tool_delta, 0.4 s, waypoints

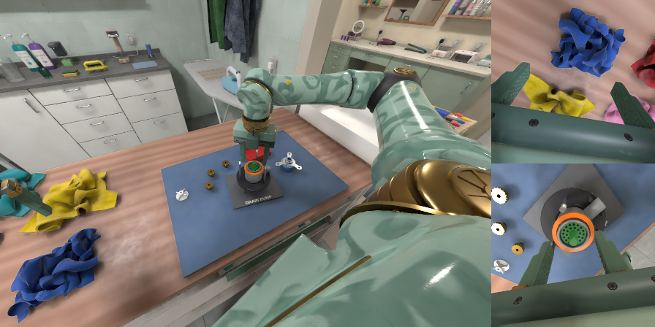R 27 358 366, 0 100 0, 97 0 -23, 56. L -461 309 128, 0 100 0, -77 0 -64, 110. Base. Head -40 46. Camera 515, 0 72 70, 100 0 0

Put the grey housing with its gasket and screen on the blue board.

R499501526500501499500 L500500500 B500500500 E501500
